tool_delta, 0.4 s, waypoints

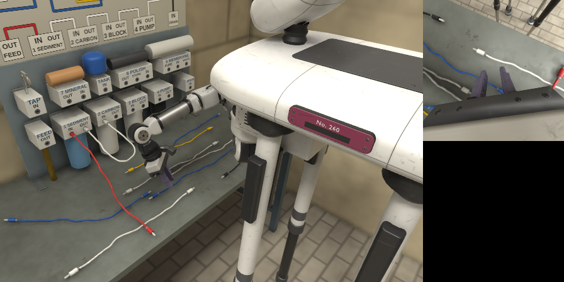R -130 776 897, 43 90 -3, -8 0 -100, 28. Base. Camera 855, 2 55 83, 100 -3 0

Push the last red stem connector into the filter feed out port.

R488616471480493547500 B500500500
